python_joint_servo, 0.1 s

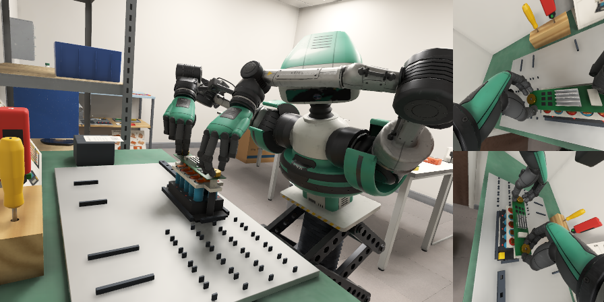R joints 133 53 -95 110 111 -62 -2, 511 -84 124, 0 0 -100, 51 86 0, 15, tips 15 32 123, 22 64 125, 6 61 124, -10 43 56, -22 42 51. L joints 150 33 -107 114 90 -91 101, 508 82 129, -1 0 -100, -90 -44 1, 32, tips 15 -23 125, 24 -70 125, 6 -70 125, -10 -40 66, -22 -39 60. Torso joints 121. Base. Camera 821 587 313, -54 -81 -24, -84 52 13
right.servo_j([2.328, 0.929, -1.664, 1.917, 1.941, -1.089, -0.038])
right.gripper.move(0.015)
right.move_thumb(0.015, 0.032, 0.123)
right.move_index(0.022, 0.064, 0.125)
right.move_middle(0.006, 0.061, 0.124)
right.move_ring(-0.010, 0.043, 0.056)
right.move_little(-0.022, 0.042, 0.051)
left.servo_j([2.624, 0.576, -1.875, 1.983, 1.566, -1.584, 1.764])
left.gripper.move(0.032)
left.move_thumb(0.015, -0.023, 0.125)
left.move_index(0.024, -0.070, 0.125)
left.move_middle(0.006, -0.070, 0.125)
left.move_ring(-0.010, -0.040, 0.066)
left.move_little(-0.022, -0.039, 0.060)
torso.move(0.121)
base.move(0.000, 0.000, 0.000)

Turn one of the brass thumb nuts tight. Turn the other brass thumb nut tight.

right.servo_j([2.329, 0.928, -1.664, 1.921, 1.942, -1.089, -0.034])
right.gripper.move(0.000)
right.move_thumb(0.021, 0.064, 0.109)
right.move_index(0.021, 0.044, 0.117)
right.move_middle(0.006, 0.050, 0.119)
right.move_little(-0.021, 0.041, 0.051)
left.servo_j([2.619, 0.577, -1.878, 1.987, 1.559, -1.580, 1.770])
left.move_little(-0.021, -0.039, 0.060)
